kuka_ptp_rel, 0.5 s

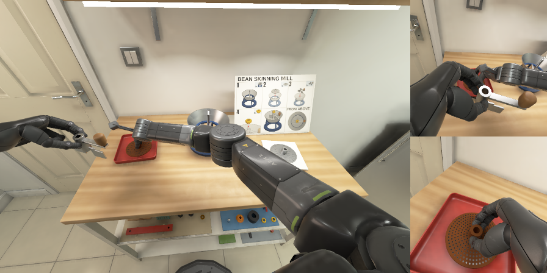R joints 78 -3 -91 47 45 -48 88, 667 97 30, 12 38 -92, 97 -23 3, 17, tips 15 32 124, 23 64 125, 6 63 125, -10 43 56, -22 41 51. L joints 93 71 -81 111 104 -45 48, 474 194 261, -7 -70 -71, -100 9 0, 17, tips 16 -31 124, 24 -64 125, 7 -63 124, -11 -43 56, -22 -42 51. Torso joints 313. Base. Head -20 41. Camera 85 -26 550, 69 -26 -68, -34 -94 1

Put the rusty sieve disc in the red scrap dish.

R: PTP_REL {A1 -0.09, A2 -0.03, A3 0.31, A4 -0.47, A5 0.75, A6 0.10, A7 -0.84}
R: GRIP(4.0)
R: SET_thumb({thumb_x -2.1, thumb_y -20.7, thumb_z 6.9})
R: SET_index({index_x 1.5, index_y 11.1, index_z 3.1})
R: SET_middle({middle_x 0.6, middle_y 10.3, middle_z 3.9})
L: PTP_REL {A1 -0.01, A2 -0.03, A3 -0.01, A4 -0.05, A5 0.01, A6 0.00, A7 -0.02}
L: GRIP(2.2)
